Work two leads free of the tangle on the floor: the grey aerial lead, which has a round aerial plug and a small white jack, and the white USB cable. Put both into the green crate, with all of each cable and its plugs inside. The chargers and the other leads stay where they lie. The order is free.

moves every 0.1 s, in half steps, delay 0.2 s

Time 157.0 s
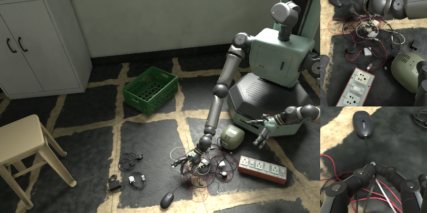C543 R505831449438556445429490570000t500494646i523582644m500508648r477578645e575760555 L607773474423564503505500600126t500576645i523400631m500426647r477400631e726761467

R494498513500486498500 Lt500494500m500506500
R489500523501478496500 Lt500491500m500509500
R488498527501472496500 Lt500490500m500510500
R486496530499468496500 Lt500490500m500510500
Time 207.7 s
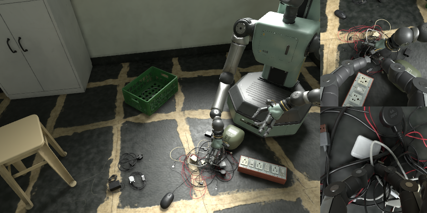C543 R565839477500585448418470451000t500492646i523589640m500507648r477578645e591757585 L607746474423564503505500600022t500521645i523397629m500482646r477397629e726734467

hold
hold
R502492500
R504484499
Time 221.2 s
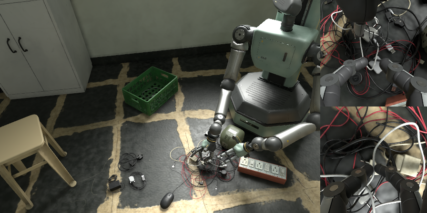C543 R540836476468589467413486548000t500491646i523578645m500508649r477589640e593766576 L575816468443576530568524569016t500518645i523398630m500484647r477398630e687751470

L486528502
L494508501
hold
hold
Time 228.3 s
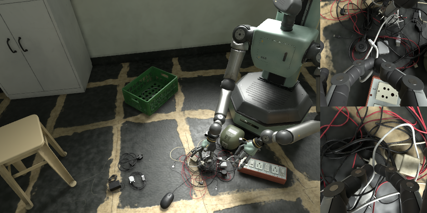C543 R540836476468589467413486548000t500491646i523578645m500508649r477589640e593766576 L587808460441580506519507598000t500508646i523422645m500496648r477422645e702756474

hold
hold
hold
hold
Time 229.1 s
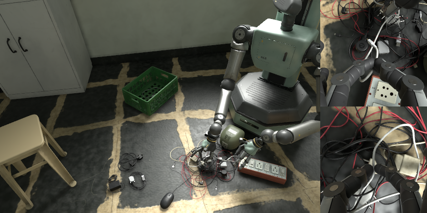C543 R540836475467588467414486550000t500491646i523578645m500508649r477589640e593766576 L587807460441580506518507598000t500508646i523422645m500496648r477422645e702756474

R526504469476518511500
R521506475476512513500
R515506480478508513500
R510504483482506512500
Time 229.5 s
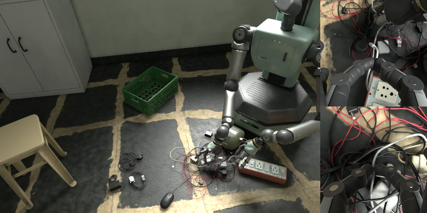C543 R546836468457581460423490563000t500491646i523578645m500508649r477589640e598766573 L587807459441580506518507598000t500508646i523422645m500496648r477422645e702756474

R507502491489504507500
hold
hold
R500500500
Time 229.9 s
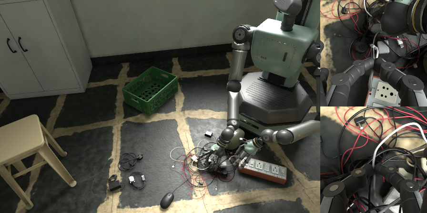C543 R548837465449572453427492568000t500491646i523578645m500508649r477590639e602766572 L587807460441580506519507598000t500508646i523422645m500496648r477422645e702756474

hold
hold
hold
R495498493496500501500
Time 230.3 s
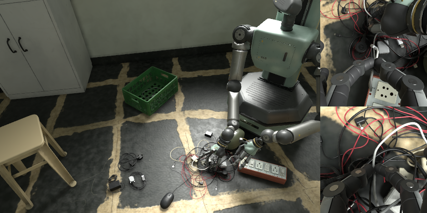C543 R548838465449572453427492568000t500491646i523578645m500508649r477590639e602766572 L587807460441580506518507598000t500508646i523422645m500496648r477422645e702756474

R490498487494500503500e489494491
R488498484494500503500
R486498484495498505500
R488500484495498505500
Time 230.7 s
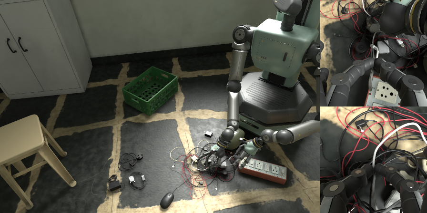C543 R547838463448570451427493568000t500491646i523578645m500508649r477590639e601766571 L587807460441580506518507598000t500508646i523422645m500496648r477422645e702756474

R488498484494498503500
R488498484494500503500
R488498484494500503500
hold
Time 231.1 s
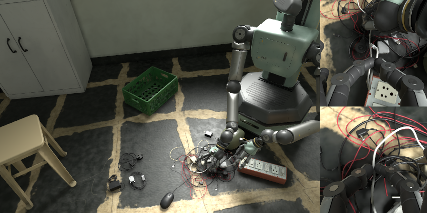C543 R544837460446566449427493568000t500491646i523578645m500508649r477590639e600764568 L587807460441580506519507598000t500508646i523422645m500496648r477422645e702756474

hold
hold
R496494498
R491488491
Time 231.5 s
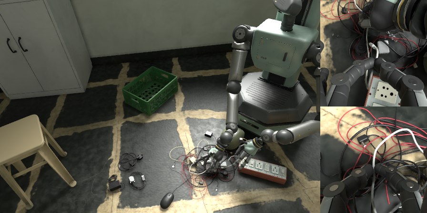C543 R543837458444564447427493568000t500491646i523578645m500508649r477591639e599762565 L587807460441580506519507598000t500508646i523422645m500496648r477422645e702756474

R490488487496498501500
R490492487492498501500
R489496489490500499500
R490496487490500499500
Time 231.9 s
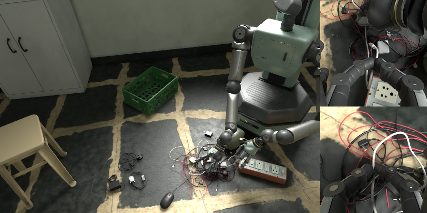C543 R541836456444563446427493568000t500491646i523578645m500508649r477590640e599761564 L587807459441580506518507598000t500508646i523422645m500496648r477422645e702756474

R490498487490500499500
R490496487490500501500
R493496491
hold
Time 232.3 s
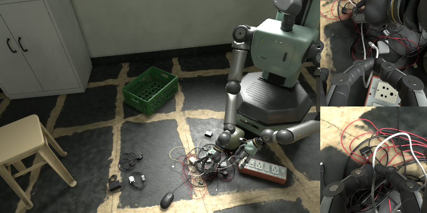C543 R539836453445560442427498568000t500491646i523578645m500508649r477589640e598759561 L587807460441580506519507598000t500508646i523422645m500496648r477422645e702756474

hold
hold
R492496501500502500500
R482492500
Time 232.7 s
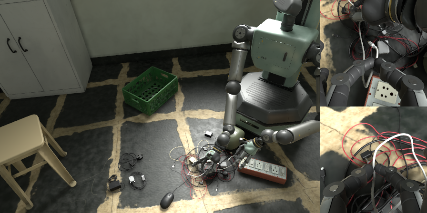C543 R538835452445558440427500568000t500491646i523578645m500508649r477589640e597758560 L587807460441580506519507598000t500508646i523422645m500496648r477422645e702756474

R478488497500504500500
R478490499
R480490499500504500500
R478488501500504500500
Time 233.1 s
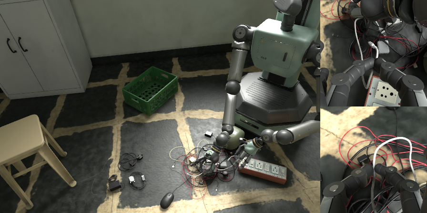C543 R535834452444558442428500569000t500491646i523578645m500508649r477589640e596757558 L587807460441580506519507598000t500508646i523422645m500496648r477422645e702756474

R482484500502504498500
R483480504505502495500
R487470504505500493500
R491464509507500493500
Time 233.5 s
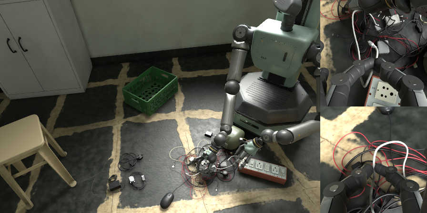C543 R531832451442559444430500571000t500491646i523578645m500508649r477589640e594755557 L587807460441580506519507598000t500508646i523422645m500496648r477422645e702756474

R495460509509500491500e486512526
R493460509509498491500
R493462507507498491500
R493460507507498491500
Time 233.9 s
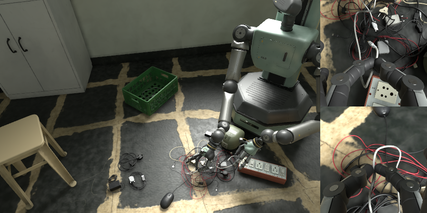C543 R529825453446565447430500571000t500491646i523578645m500508649r477589640e592758562 L587807460441580506519507598000t500508646i523422645m500496648r477422645e702756474

R493460507509500491500
R493466507509500493500
R496478503
R498492502500500498500
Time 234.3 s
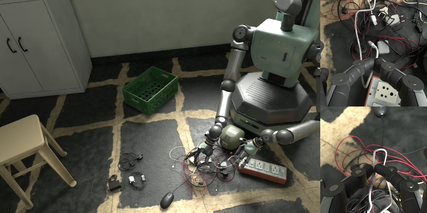C543 R527818455451572451429500571000t500491646i523578645m500508649r477589640e590759565 L587807460441580506519507598000t500508646i523422645m500496648r477422645e702756474

hold
R502498500
hold
hold
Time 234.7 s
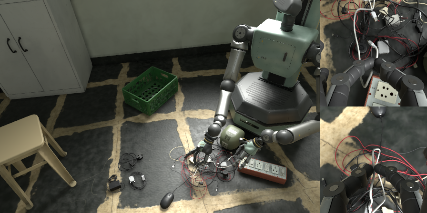C543 R527815455453574452429500571000t500491646i523578645m500508649r477589640e589759565 L587807460441580506519507598000t500508646i523422645m500496648r477422645e702756474

hold
hold
R495498509500492498500
R491498519502484498500
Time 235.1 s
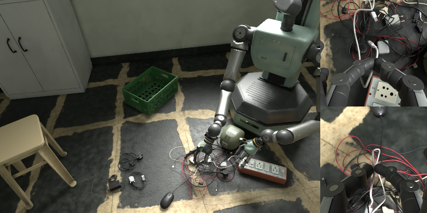C543 R527815455453574452429500571000t500491646i523578645m500508649r477589640e589759565 L587807460441580506519507598000t500508646i523422645m500496648r477422645e702756474

R489500525502482498500
R489498525502480498500
R488498529502478498500
R488498527500478498500
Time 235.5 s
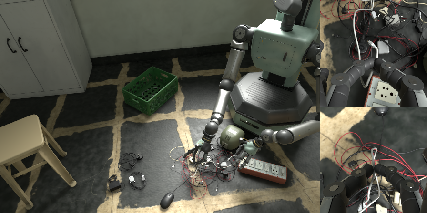C543 R526815458458575449423500564000t500491646i523578645m500508649r477589640e588761569 L587807460441580506519507598000t500508646i523422645m500496648r477422645e702756474

R489500523500482498500e485504522
R492498517500486498500
R494498511500490500500
R499498504500496500500
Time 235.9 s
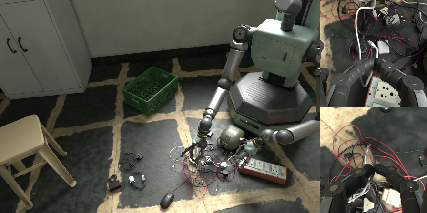C543 R523815464466576444414500552000t500491646i523578645m500508649r477589640e586763575 L587807460441580506519507598000t500508646i523422645m500496648r477422645e702756474

hold
hold
hold
R506512499498506504500
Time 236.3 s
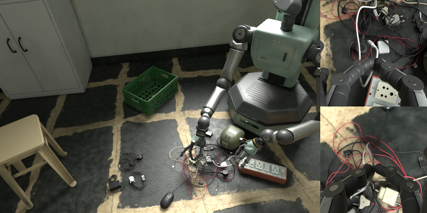C543 R523815465469576443412500548000t500491646i523578645m500508649r477589640e585763576 L587807460441580506519507598000t500508646i523422645m500496648r477422645e702756474

R513524496495514507500
R519532494495516509500
R517530492494516511500
R515532494494516511500
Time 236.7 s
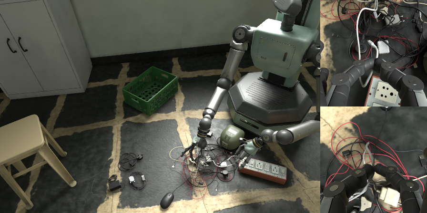C543 R524818465465575444415499552000t500491646i523578645m500508649r477589640e586764577 L587807460441580506519507598000t500508646i523422645m500496648r477422645e702756474

R513530494495516509500
R511526493497514508500
R509524491497514508500
R507524493497512508500
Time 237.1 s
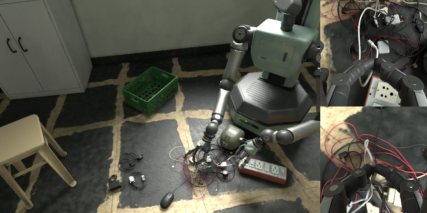C543 R527825463453569446422495562000t500491646i523578645m500508649r477589640e590764575 L587807460441580506519507598000t500508646i523422645m500496648r477422645e702756474

R507524491497512506500
R505524493497512506500
R505520493497510506500
R504512497499506504500
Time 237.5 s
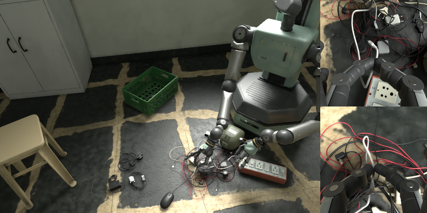C543 R528831461445566449428493569000t500491646i523578645m500508649r477589640e594762568 L587807460441580506519507598000t500508646i523422645m500496648r477422645e702756474

hold
hold
hold
R495498507500504500500
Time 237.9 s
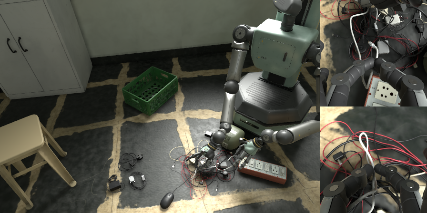C543 R529834460440564451432491572000t500491646i523578645m500508649r477589640e595760563 L587807460441580506519507598000t500508646i523422645m500496648r477422645e702756474

R490498515502506502500
R490500517502506502500
R490500517502506502500
R488498517502508502500
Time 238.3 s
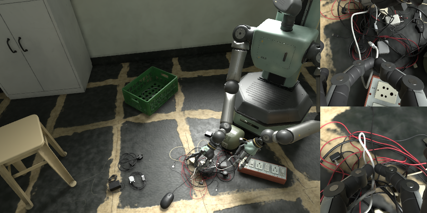C543 R528834462439564453433490574000t500491646i523578645m500508649r477589640e595760563 L587807460441580506519507598000t500508646i523422645m500496648r477422645e702756474

R488498515502506500500
R488498515502506500500
R488500517502506502500
R488498515500506502500
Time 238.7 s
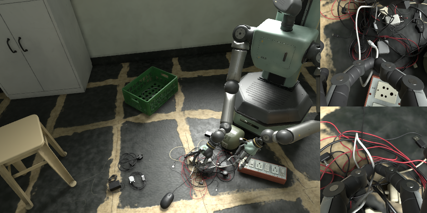C543 R525834465436564457437489577000t500491646i523578645m500508649r477589640e595760563 L587807460441580506519507598000t500508646i523422645m500496648r477422645e702756474

R488496515
R486496516
R486496516
R486496516e486506518
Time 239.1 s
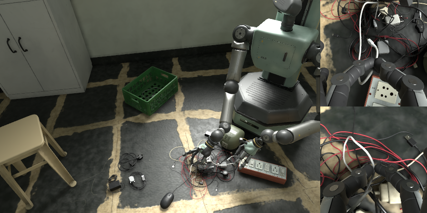C543 R523834468434563460440488579000t500491646i523578645m500508649r477589640e595761564 L587807460441580506519507598000t500508646i523422645m500496648r477422645e702756474

R488496513
R491496509
hold
R500498500
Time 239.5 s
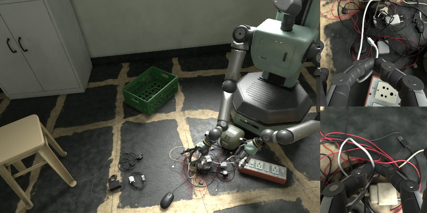C543 R520834472434563460440488579000t500491646i523578645m500508649r477589640e593762568 L587807460441580506519507598000t500508646i523422645m500496648r477422645e702756474

hold
hold
hold
hold
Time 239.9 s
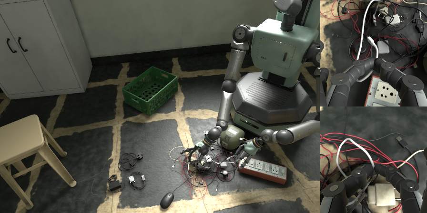C543 R519834472434563460440488579000t500491646i523578645m500508649r477589640e593762569 L587807460441580506519507598000t500508646i523422645m500496648r477422645e702756474

R495492505
R490486513
R488486517
R488486517
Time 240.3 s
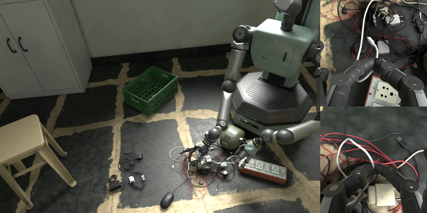C543 R519833472434563460440488579000t500491646i523578645m500508649r477589640e593763569 L587807460441580506519507598000t500508646i523422645m500496648r477422645e702756474

R488484515
R490480513
R490474515501498496500
R490468517501496492500
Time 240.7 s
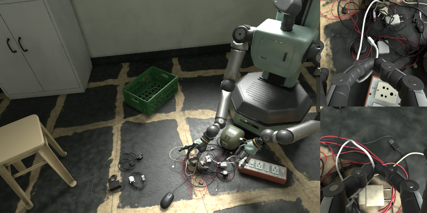C543 R516830475434563460440488579000t500491646i523578645m500508649r477589640e592764574 L587807460441580506519507598000t500508646i523422645m500496648r477422645e702756474

R490460515501494490500
R492460515503494490500
R494458515503494490500
R496458516501496490500
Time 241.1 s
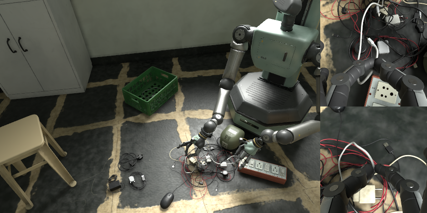C543 R514824479438567459437490577000t500491646i523578645m500508649r477589640e591766580 L587807460441580506519507598000t500508646i523422645m500496648r477422645e702756474

R500452514502496488500e492502517
R504440513504494486500
R506434515504494484500
R510434513504494484500
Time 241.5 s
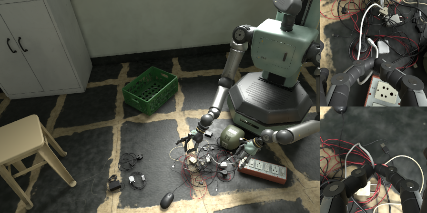C543 R514815482445572458434494575000t500491646i523578645m500508649r477589640e589768585 L587807459441580506519507598000t500508646i523422645m500496648r477422645e702756474

R511438511504494486500
R509448509504494488500
R505470507
hold
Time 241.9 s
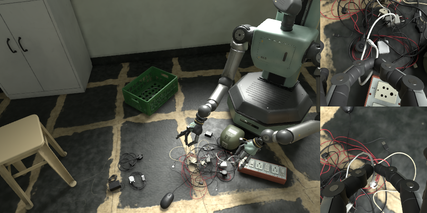C543 R516801485455579458430499572000t500491646i523578645m500508649r477589640e590768584 L587807460441580506519507598000t500508646i523422645m500496648r477422645e702756474

R500498500
hold
R500498500
hold
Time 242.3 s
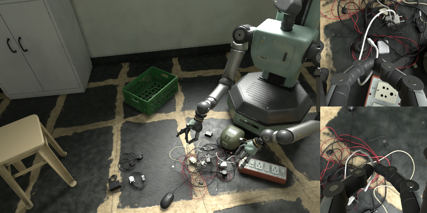C543 R517798486458580458429500571000t500491646i523578645m500508649r477589640e591768583 L587807460441580506519507598000t500508646i523422645m500496648r477422645e702756474

hold
hold
hold
hold
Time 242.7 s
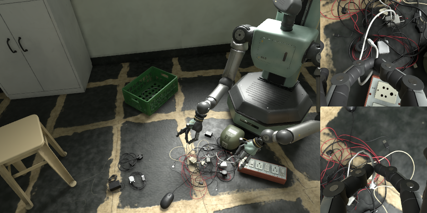C543 R517797486458580458429500571000t500491646i523578645m500508649r477589640e591768583 L587807460441580506519507598000t500508646i523422645m500496648r477422645e702756474

hold
hold
hold
hold
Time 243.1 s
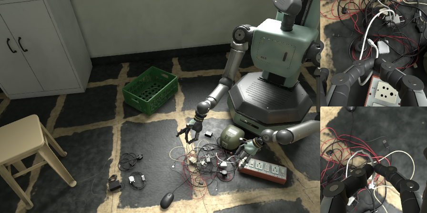C543 R517798486458580458429500571000t500491646i523578645m500508649r477589640e591768583 L587807460441580506519507598000t500508646i523422645m500496648r477422645e702756474

hold
hold
hold
hold
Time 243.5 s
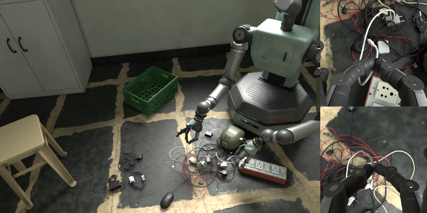C543 R517798486458580458429500571000t500491646i523578645m500508649r477589640e591768583 L587807460441580506519507598000t500508646i523422645m500496648r477422645e702756474

hold
hold
hold
hold
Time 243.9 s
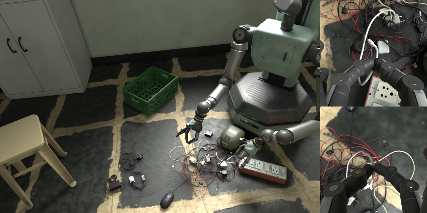C543 R517798486458580458429500571000t500491646i523578645m500508649r477589640e591768583 L587807460441580506519507598000t500508646i523422645m500496648r477422645e702756474

hold
R500494500 L500494500
R500486500e498486500 L500486500e498486498
R500474500e498474500 L500474500e498474498
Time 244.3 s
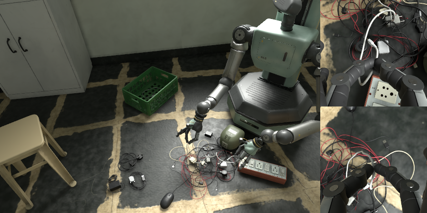C543 R517798486458580458429500571000t500491646i523578645m500508649r477589640e591768583 L587807460441580506519507598000t500508646i523422645m500496648r477422645e702756474

R500466500e498466498 L500466500e498466500
R500460502e498462498 L500460502e498462500
R500450502e498458498 L500452500e498458498
R500446502e499458496 L502448500e496456498
